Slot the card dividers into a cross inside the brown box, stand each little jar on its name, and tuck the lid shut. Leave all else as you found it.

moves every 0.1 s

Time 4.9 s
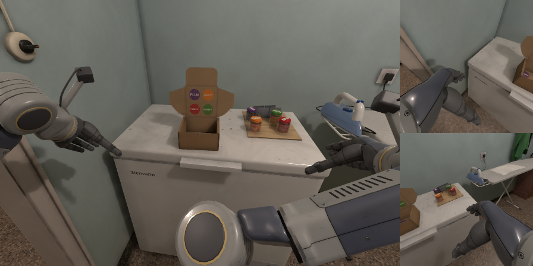C530 R571570340455570556576498564096t515488623i521606624m504606625r487607622l472604602e507570292 L438572355543583535576488436096t515512623i521394624m504394625r487393622l472396602e383568280 E510530

R501500499 L501499499
hold
Ri501500500r500489501l500498501
Ri502500500m501500500r500458494l502476507
Ri502500500m502500500r502437467l506446496
Rm502500500r503450448l507439468
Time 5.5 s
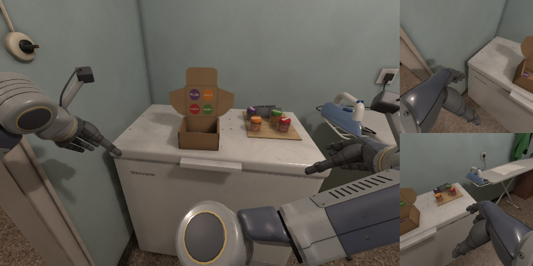C530 R571570340455570556576498564096t515488623i523605624m505606625r488562613l474576609e507570292 L438572355543583535576488436096t515512623i521394624m504394625r487393622l472396602e383568280 E510530

Rl505462455
Rl501489465
Rl500500486
Rr500501495l501500495
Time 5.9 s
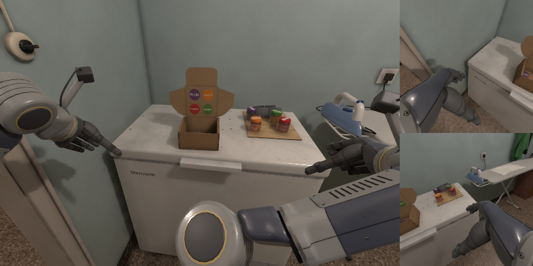C530 R571570340455570556576498564096t515488623i523606624m506606625r490539571l478538563e507570292 L438572355543583535576488436096t515512623i521394624m504394625r487393622l472396602e383568280 E510530

Rl501501497
Rr500500498l501500499 Li501500500r500511501l500502501
Rr500500499l500501499 Li502500500m501500500r500542494l502524507
Li502500500m502500500r502563467l506554496
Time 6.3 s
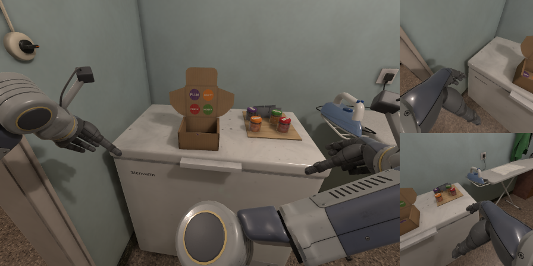C530 R571570340455570556576498564096t515488623i523606624m506606625r490540567l479538561e507570292 L438572355543583535576488436096t515512623i522395624m504394625r487411622l472403606e383568280 E510530

Lr503550448l507561468
Ll505538455
Ll501511465
Ll500500486
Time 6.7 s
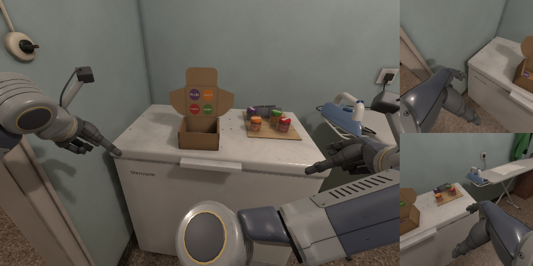C530 R571570340455570556576498564096t515488623i523606624m506606625r490540566l479539560e507570292 L438572355543583535576488436096t515512623i523394624m506394625r490460571l479462566e383568280 E510530

Lr500499495l501500495
R501498498 L501498499l501499497
R501494498e500495500 L501494498r500500498l501500499e500495500
R501490499e500490500 L501489498r500500499l500499499e500490500
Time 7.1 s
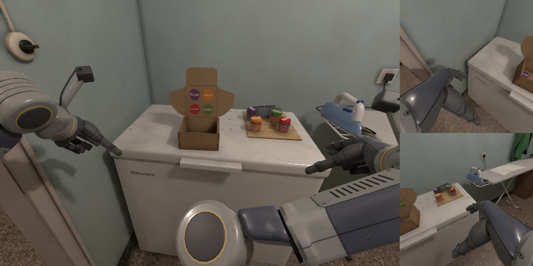C530 R571569340455570556577498564096t515488623i523606624m506606625r490540566l479539560e507570292 L438572355543583535576488436096t515512623i523394624m506394625r490460567l479462561e383567280 E510530

R501485499e500486500 L501485499e500485500
R501481499e500483500 L501481499e500483501
R501477499e500479500 L501477499e501479502
R501474499e501476500 L501473498e501476502
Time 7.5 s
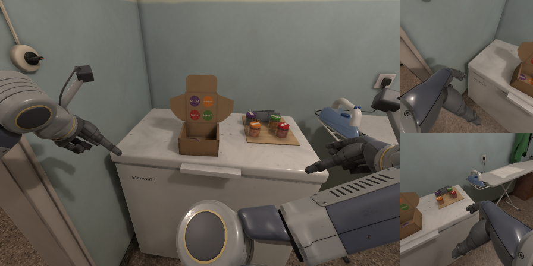C530 R571569340455570556576498564096t515488623i523606624m506606625r490540566l479539560e507570292 L438572355543583535576488436096t515512623i523394624m506394625r490460566l479461560e383568281 E510530

R501475498e501477500 L501474498e500476501
R501477498e500479500 L501476499e500478501
R500478499e500480500 L501478499e500479500
R500482499e500483500 L501482499e500483500
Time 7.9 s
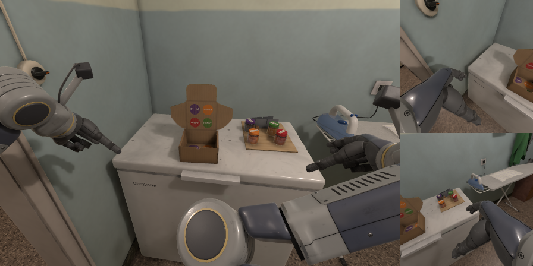C530 R571568340455570556577498564096t515488623i523606624m506606625r490540566l479539560e507569292 L438570355543583535576488436096t515512623i523394624m506394625r490460566l479461560e383566281 E510530

R501484499e500484500 L500483499e500485501
R501481499e500481500 L501480499e500482501
R501478498e500479500 L501478498e500479500
R501478498e500479500 L501478498e500479500
